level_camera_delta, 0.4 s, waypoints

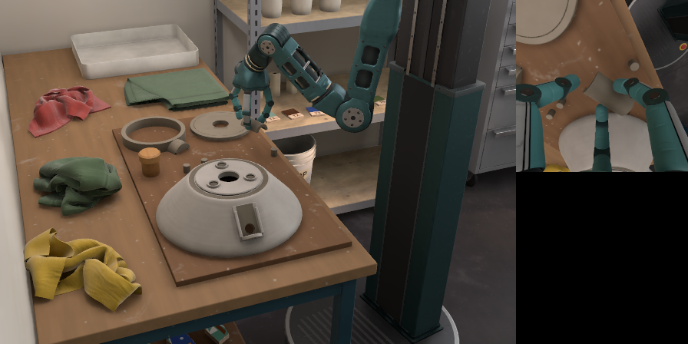R -15 749 1574, -2 100 -1, 73 0 -68, 45, tips 0 -40 152, 22 13 156, -22 13 156. Base. Camera 1673, 0 50 87, 100 0 0

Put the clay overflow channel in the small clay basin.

R477479417472540526485t500500500i489493496m511493496 B500500500
